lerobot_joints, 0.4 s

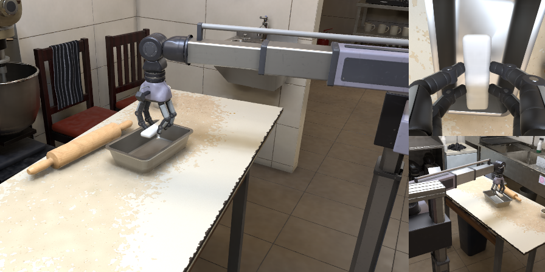R joints 74 156 179 0 -90 11, 266 -785 873, -1 0 -100, 7 -100 0, 29, tips 18 -22 146, 18 24 146, -18 23 146, -18 -22 146. Torso joints 789. Camera 1195 -129 1380, -80 -42 -43, -48 88 4
{"j1.pos": 74.5, "j2.pos": 156.3, "j3.pos": 179.2, "j4.pos": -0.3, "j5.pos": -90.2, "j6.pos": 11.5, "grip.pos": 23, "thumb_x.pos": 18.4, "thumb_y.pos": -21.8, "thumb_z.pos": 145.9, "index_x.pos": 18.4, "index_y.pos": 23.6, "index_z.pos": 146.0, "middle_x.pos": -18.4, "middle_y.pos": 23.0, "middle_z.pos": 145.9, "ring_x.pos": -18.4, "ring_y.pos": -22.5, "ring_z.pos": 145.5, "t1.pos": 789.0}

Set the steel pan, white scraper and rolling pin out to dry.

{"j1.pos": 73.8, "j2.pos": 160.2, "j3.pos": 182.9, "j4.pos": 0.1, "j5.pos": -90.1, "j6.pos": 17.5, "grip.pos": 12, "thumb_x.pos": 18.4, "thumb_y.pos": 3.9, "thumb_z.pos": 134.5, "index_x.pos": 18.4, "index_y.pos": -12.5, "index_z.pos": 128.7, "middle_x.pos": -18.4, "middle_y.pos": -13.0, "middle_z.pos": 128.4, "ring_x.pos": -18.4, "ring_y.pos": 12.3, "ring_z.pos": 128.3, "t1.pos": 789.0}
